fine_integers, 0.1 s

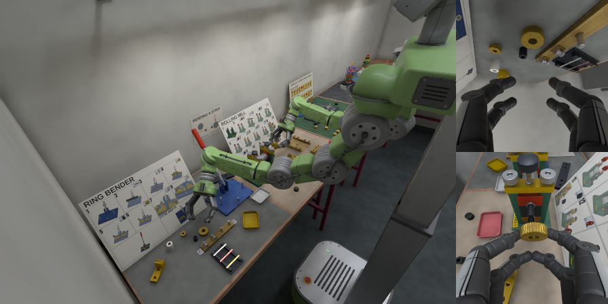R 531 -64 112, 0 70 -71, 100 0 0, 34, tips 18 -22 147, 18 28 147, -18 6 142, -18 -7 142. L 472 545 107, -40 68 -62, -86 -50 0, 49, tips 19 33 147, 18 -32 146, -18 -32 146, -18 32 146. Base. Camera -63 849 841, 61 -55 -58, -71 -71 -7
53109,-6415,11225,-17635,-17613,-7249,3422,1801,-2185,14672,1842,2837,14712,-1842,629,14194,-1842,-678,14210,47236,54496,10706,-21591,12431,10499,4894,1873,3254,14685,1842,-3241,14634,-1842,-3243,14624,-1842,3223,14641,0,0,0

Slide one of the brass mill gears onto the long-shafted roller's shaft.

53114,-6559,10456,-17627,-17611,-7255,1910,1812,-789,14173,1842,842,14114,-1842,281,14029,-1842,-386,14100,47275,54499,10637,-21589,12442,10505,4941,1878,3253,14689,1842,-3223,14609,-1842,-3208,14627,-1842,3198,14635,3,4,0
